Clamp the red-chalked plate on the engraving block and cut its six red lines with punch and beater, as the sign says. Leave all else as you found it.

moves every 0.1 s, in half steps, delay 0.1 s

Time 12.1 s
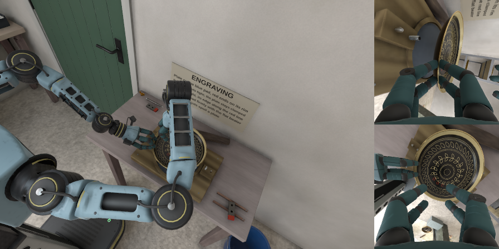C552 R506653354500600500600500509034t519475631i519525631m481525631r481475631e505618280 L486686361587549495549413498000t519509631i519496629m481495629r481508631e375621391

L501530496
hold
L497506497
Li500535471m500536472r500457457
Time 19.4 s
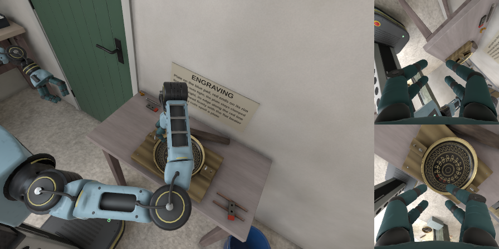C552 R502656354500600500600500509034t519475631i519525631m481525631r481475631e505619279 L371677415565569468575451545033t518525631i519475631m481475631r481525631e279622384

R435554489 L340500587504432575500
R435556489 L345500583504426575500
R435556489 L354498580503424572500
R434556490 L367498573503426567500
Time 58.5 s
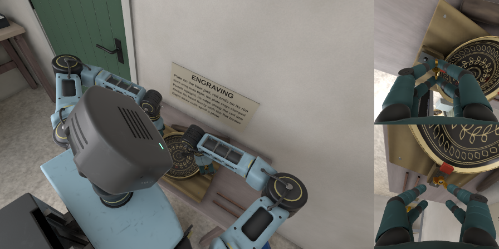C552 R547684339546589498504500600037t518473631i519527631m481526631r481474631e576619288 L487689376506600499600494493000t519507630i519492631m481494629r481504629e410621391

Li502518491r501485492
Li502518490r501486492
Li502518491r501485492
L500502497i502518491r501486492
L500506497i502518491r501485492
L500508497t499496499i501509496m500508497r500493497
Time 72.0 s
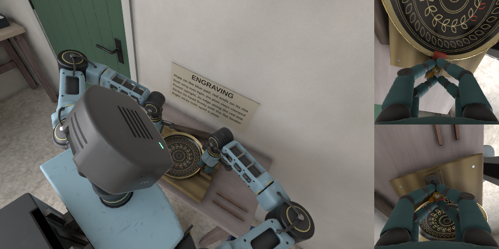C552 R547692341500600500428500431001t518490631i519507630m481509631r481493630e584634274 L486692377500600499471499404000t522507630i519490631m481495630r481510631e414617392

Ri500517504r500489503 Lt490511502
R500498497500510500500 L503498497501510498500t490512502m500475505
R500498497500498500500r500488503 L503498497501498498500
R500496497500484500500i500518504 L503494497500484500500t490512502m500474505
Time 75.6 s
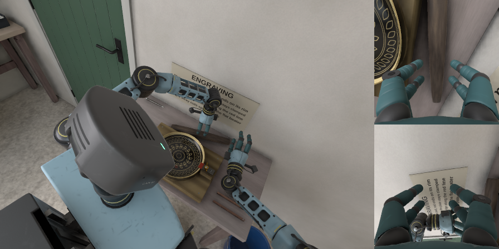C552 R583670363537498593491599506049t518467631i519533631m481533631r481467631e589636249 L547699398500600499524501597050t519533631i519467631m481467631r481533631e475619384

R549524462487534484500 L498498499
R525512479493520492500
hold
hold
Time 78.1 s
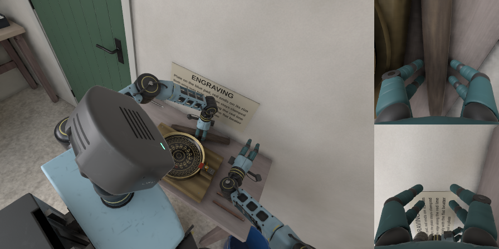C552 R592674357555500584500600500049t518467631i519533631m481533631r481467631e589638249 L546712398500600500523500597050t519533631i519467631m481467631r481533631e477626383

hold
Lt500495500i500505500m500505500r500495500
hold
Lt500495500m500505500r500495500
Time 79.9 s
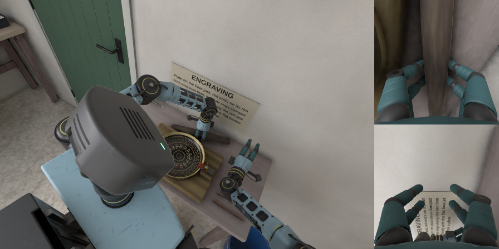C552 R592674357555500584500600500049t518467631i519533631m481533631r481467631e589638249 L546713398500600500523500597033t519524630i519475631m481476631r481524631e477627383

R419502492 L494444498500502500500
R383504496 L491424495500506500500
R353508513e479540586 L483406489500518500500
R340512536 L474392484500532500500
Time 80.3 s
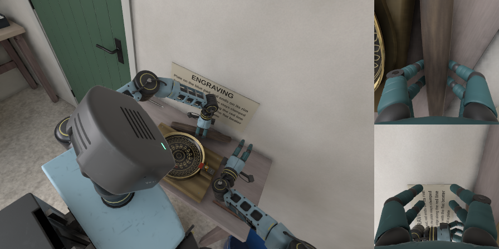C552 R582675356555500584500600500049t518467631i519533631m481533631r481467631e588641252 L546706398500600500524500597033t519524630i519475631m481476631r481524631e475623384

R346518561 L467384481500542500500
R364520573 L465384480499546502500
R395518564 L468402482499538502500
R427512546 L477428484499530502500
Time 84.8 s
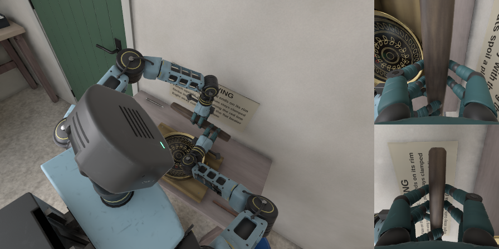C552 R555679382555500584499600500018t518485630i519518631m481518631r481483631e573652283 L539679394500600500555500584032t519524630i519476630m481475631r481524631e464606388

Lt500521504i500478504m500478504r500520504
Lt500532502i500463501m500468501r500538501
Lt500534498m500464498r500535499
Li500478497
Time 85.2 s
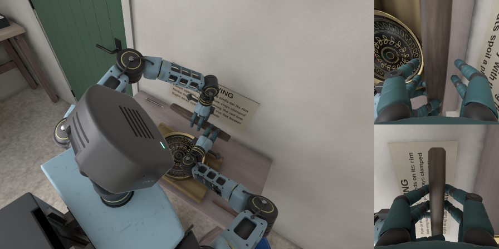C552 R555680382555500584500600500018t518485630i519519631m481519631r481484630e573652283 L539679394500600500555500584080t519548634i519452635m481454635r481546635e464606388

Lt500513497i500487497m500485497r500514497
Li500493498
hold
L497492497t500499500i500499499m500500499r500501499
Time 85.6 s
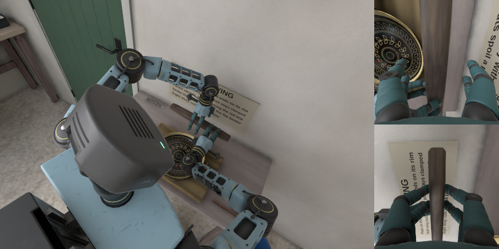C552 R555680382555500584500600500018t518485630i519519631m481519631r481484630e573652283 L539679394500600500555500584112t519566631i519435631m481435631r481565631e464606388

L497476497t500499500m500501500r500499500
L494456501t500488500i500512500m500512500r500488500
L487436503500496500500t500488500i500512500m500512500r500488500
L465438518501486498500t500489500i500512500m500511500r500489500
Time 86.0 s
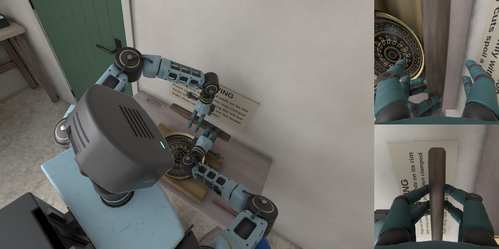C552 R555680382555500584500600500018t518485630i519519631m481519631r481484630e573652283 L538675394500600500555500584103t519559632i519440631m481440632r481560632e463605388

L426456541501468498500t500489499i500511499m500510499r500490499
Rt500530482i500455467m500455467r500543468 L390478563503452497500t500489496i500511498m500511499r500489499
L368492578503442497500t500488492i500512493m500511495r500489495e377490525
L360498588503438497500t500483483i500514486m500512488r500488488
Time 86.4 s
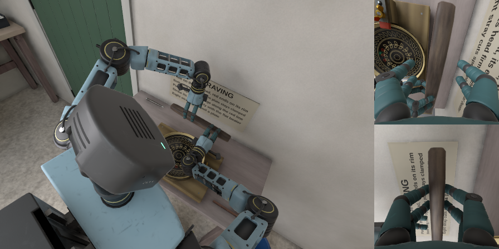C552 R555680382555500584500600500018t518485630i519518631m481519631r481484630e573652283 L526668401502600501538499593075t519545629i519454630m481453631r481547631e452601390

L362500594503436497500t500485484i500516483m500517482r500483482
L368500604501434498500t500488487i500513485m500514484r500486484e392532510
L377500614501434498500t500491492i500510489m500511488r500489488
L386502626503434497500t500492497i500509494m500508493r500491493e429544505
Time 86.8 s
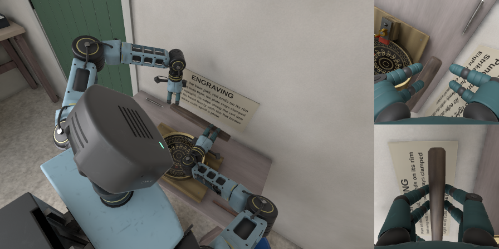C552 R555680382555500584500600500018t518485630i519518631m481519631r481484630e573652283 L504668417504600503502497600040t519527612i519471614m481470614r481530614e431603392

L393504632504432498500t500497498i500508497m500508496r500492496e453538504
L401520633503428497500t500497500i500503499m500503498r500498498
L411548626504422495500i500503499m500502499r500497499
L427584606505420494500t500498500i500502499m500502499r500498499
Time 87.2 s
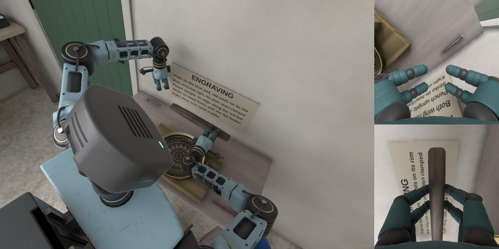C552 R555680382555500584500600500018t518485630i519518631m481519631r481484630e573652283 L486670439505600504463498593027t519521609i519478610m481477609r481523609e421609393

L448622574505420494500t500497498i500505497m500505497r500494497
L469642542503426493500t500499499i500502499m500502499r500498499
L483646517503434493500i500500501m500501500r500499500
L493626505502448494500t500501501i500499501
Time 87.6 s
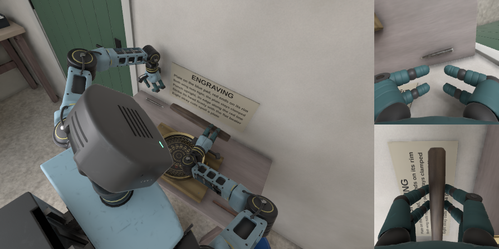C552 R555680382555500584500600500018t518485630i519518631m481519631r481484630e573652283 L478689451506600508427499568022t519519608i519481608m481480608r481519608e421616394

L497596497504462495500i500499501m500500501r500501501
L498560496503476497500
L500530497
hold
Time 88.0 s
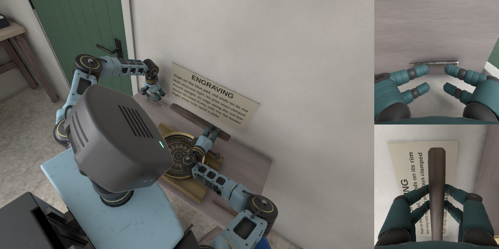C552 R555680382555500584500600500018t518485630i519518631m481519631r481484630e573652283 L477705452506599510414500551023t519520609i519480609m481480609r481520609e423622395

L500502497
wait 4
Rt501530483i500455466m500455466
L501496496
hold
hold
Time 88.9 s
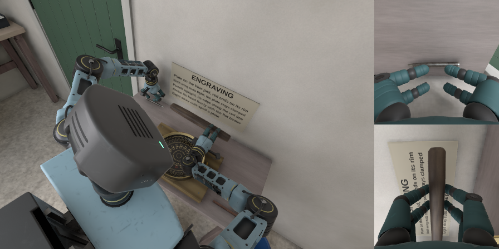C552 R555680382555500584500600500018t519485630i519518631m481519631r481484630e573652283 L478706452506599510414500550023t519520609i519480609m481480609r481520609e423623395

hold
L498508499
L499522502499500502500
L497538503496498502500
L499546504496498502500
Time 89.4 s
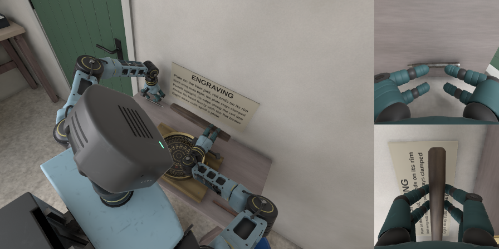C552 R555680382555500584500600500018t519485630i519518631m481519631r481484631e573652283 L477707452506599510414500551023t519520609i519480609m481480609r481520609e424623396

L499544502496498502500
L497538500
L498528496
L495522491
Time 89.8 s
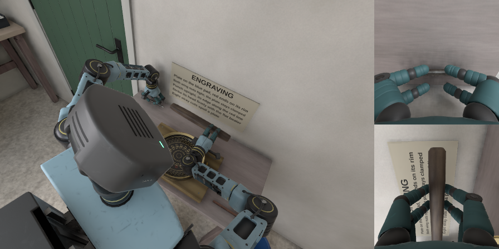C552 R555680382555500584500600500018t519485630i519518631m481519631r481484631e573652283 L477715453505600507413501550023t519520609i519480609m481480609r481520609e429627396

L491514480
L484506472
L481500467
L480498464e464496494
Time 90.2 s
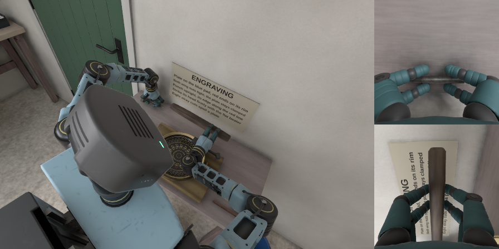C552 R555680382555500584500600500018t519485630i519518631m481519631r481484630e573652283 L476718451505600507413500549023t519520609i519480609m481480609r481520609e427628396

L482498465e464506494
L485498470
L491498480
L494494488
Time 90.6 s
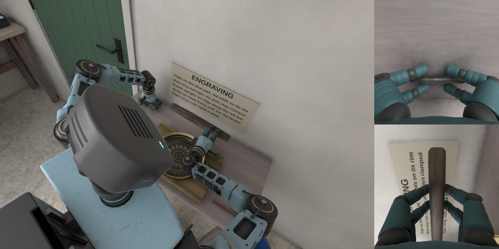C552 R555680382555500584500600500018t519485630i519518631m481519631r481484630e573652283 L473718446505600508413500549023t519520609i519480609m481480609r481520609e421628395

Rt500529484i500455465m500455465r500543469 L498484496
L500472500500502500500
L500464500502514501500
L500462500500530503500
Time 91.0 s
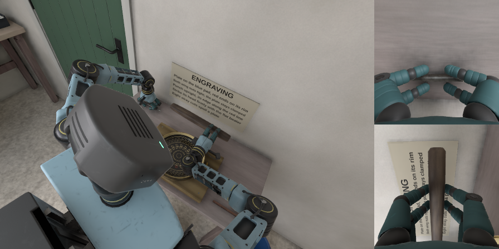C552 R555680382555500584500600500018t519484630i519518631m481519631r481484631e573652283 L473716445505600507413500550023t519520609i519480609m481480609r481520609e419627394

L500468500501560506500
L500474500498588509500
L500480500500606510500
L500482500498614509500
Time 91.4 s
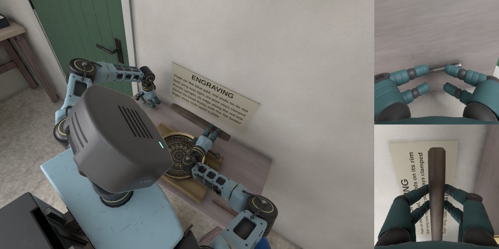C552 R555680382555500584500600500018t519484630i519518631m481519631r481484631e573652283 L473711445504600506431498572023t519520609i519480609m481480609r481520609e418626394

L500482500498616509500
L500482500497618507500
L500484500498616506500
L498486499496608505500e513496506
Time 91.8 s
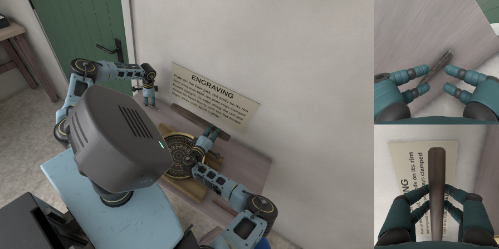C552 R555680382555500584500600500018t519484630i519518631m481519631r481484631e573652283 L473708446502600503490498599023t519520609i519480609m481480609r481520609e419626394

L498488499497588503500
L498490499497564503500
L500492497499536502500
hold
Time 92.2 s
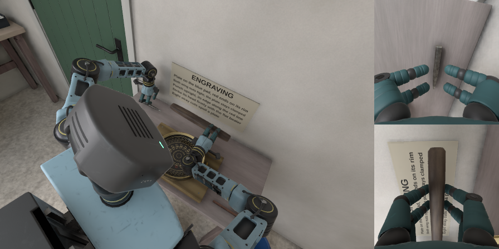C552 R555680382555500584500600500018t519484630i519518631m481519631r481484631e573652283 L472707446500600500543500590023t519520609i519480609m481480609r481520609e421626395

L500496497500506500500
hold
hold
hold
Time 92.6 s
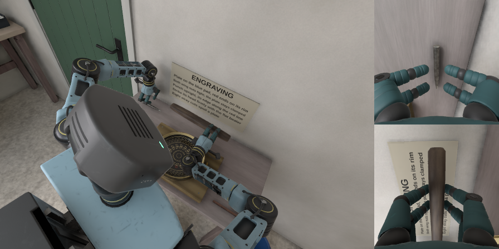C552 R555680382555500584500600500018t519484630i519518631m481519631r481484631e573652283 L472706446500600499550500587023t519520609i519480609m481480609r481520609e421626395

L500510497
L500524497502498501500
L500538497
L500544497503498500500
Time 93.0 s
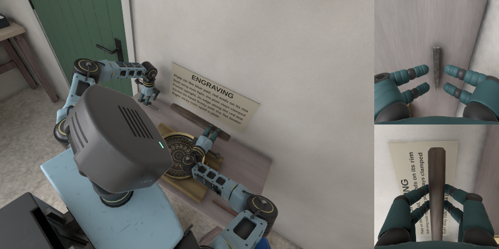C552 R555680382555500584500600500018t519484630i519518631m481519631r481484631e573652283 L472709446500600500549500587023t519520609i519480609m481480609r481520609e421626395

L500540497
L500536497
L500530497
L500524497
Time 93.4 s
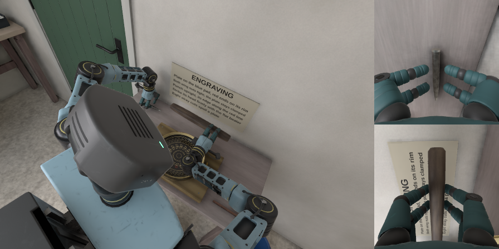C552 R555680382555500584500600500018t519484630i519518631m481519631r481484631e573652283 L472716446500600500549500587023t519520609i519480609m481480609r481520609e423629395

L500516497
hold
hold
Lt500495500i500505500m500505500r500495500
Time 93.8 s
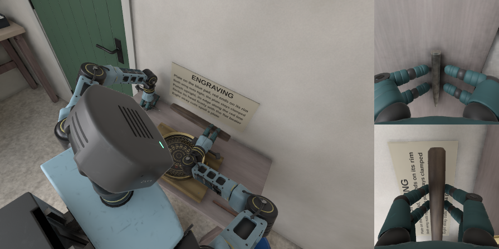C552 R555680382555500584500600500018t519484630i519518631m481519631r481484631e573652283 L472719446500600501549500587023t519520609i519480609m481480609r481520609e424630395

hold
Lt500495500
Lt500495500i500505500m500505500r500495500
Rt500529485m500455464 Lt500495500i500505500m500505500r500495500
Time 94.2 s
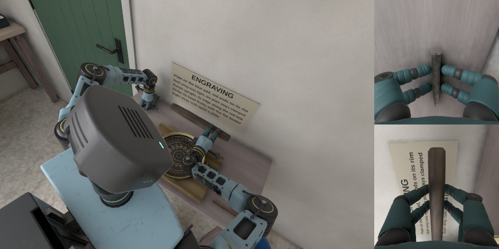C552 R555680382555500584500600500018t519484630i519518631m481519631r481484631e573652283 L472719446500600501549499587014t519515609i519485609m481485609r481516609e424630395

Lt500495500
Lt500500499i500501500m500500501r500499500
Lt500495495i500509493m500509493r500491493
Lt500489490i500517485m500517485r500483485
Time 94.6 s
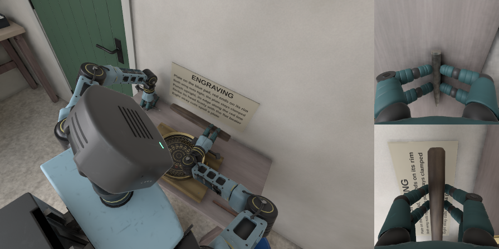C552 R555680382555500584500600500018t518484630i519518630m481518631r481484631e573652283 L472719446500600501549499587010t519512609i519487609m481487609r481513609e424630395

Lt500485486i500522478m500521478r500479478
L500496497t500486488i500520480m500520480r500480480
Lt500487489i500520481m500519481r500481481
Lt500487490m500519482r500481483
